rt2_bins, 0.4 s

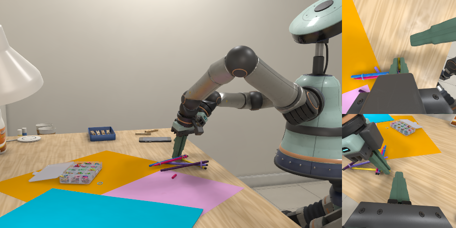R 483 247 59, 28 73 -62, 93 -37 -1, 0. L 457 303 16, 32 -14 -94, -38 -92 0, 7. Camera -229 1531 417, 49 -85 -17, -87 -50 0

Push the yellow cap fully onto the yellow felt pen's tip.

0 128 128 128 128 128 128 255 130 127 128 128 128 128 242
